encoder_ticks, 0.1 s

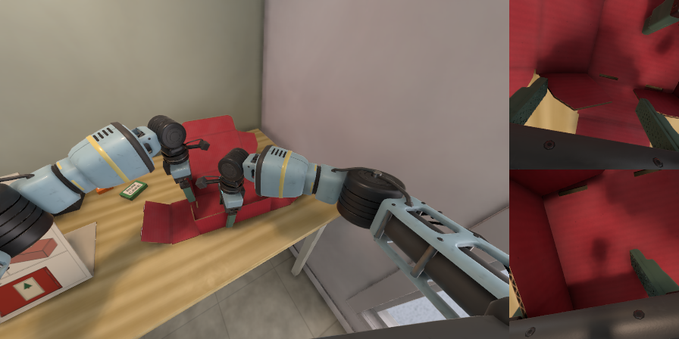R joints 100 5 -86 70 83 -76 -42, 528 57 16, -6 23 -97, 96 26 0, 86. L joints 105 27 -78 75 78 -92 -28, 603 175 84, 2 -1 -100, -96 -27 -1, 110. Torso joints 406. Base. Camera 193 -9 517, 73 -7 -68, -10 -100 0
3189,2110,1068,2843,2991,1180,1568,86,3241,2356,1159,2897,2932,996,1728,110,406,0,0,2048

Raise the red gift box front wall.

3177,2101,1065,2814,2994,1186,1548,84,3238,2366,1171,2934,2965,962,1751,108,405,0,0,2048
